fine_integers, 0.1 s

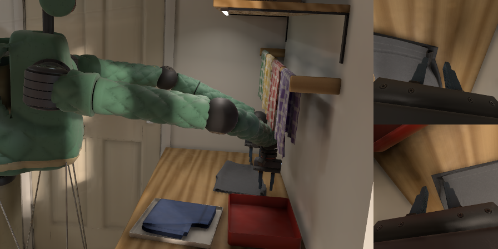R 935 22 849, 0 0 -100, -89 45 -1, 34. L 1010 373 849, 0 0 -100, 89 -45 0, 34. Base. Camera 251 -1641 1529, 19 95 -23, 98 -18 5
93516,2240,84927,-16423,26758,-77,3448,101014,37304,84915,-26780,-16390,-66,3403,0,0,0

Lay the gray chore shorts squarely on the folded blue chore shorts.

93318,2619,85031,-16747,26499,21,3448,100592,37131,85058,-26569,-16742,-36,3403,20,19,2
